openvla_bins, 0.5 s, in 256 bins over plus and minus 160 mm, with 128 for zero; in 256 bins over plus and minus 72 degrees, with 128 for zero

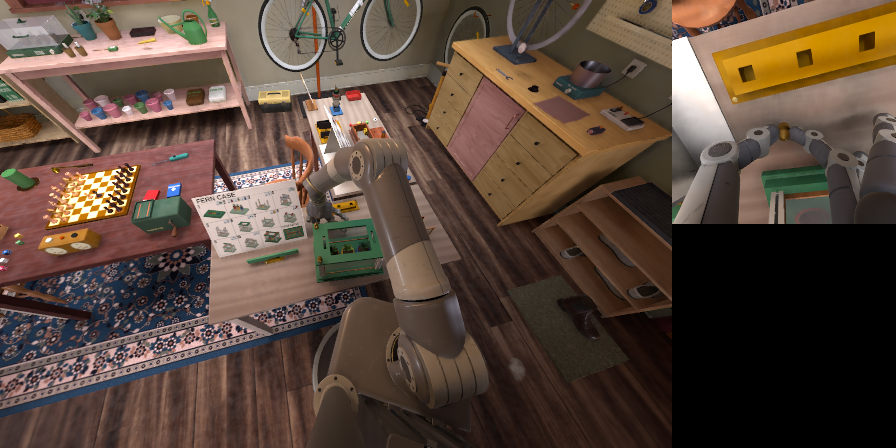R -69 0 1075, 1 52 85, 100 3 -3, 11, tips 0 -18 175, 30 117 164, 0 16 178, -30 110 169. Base. Head 16 58. Camera 945, 0 -52 -85

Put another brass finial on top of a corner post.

128 102 87 128 128 128 0 128 128 128 128 120 133 128 128 128 128 126 130 128 128 128 128 128
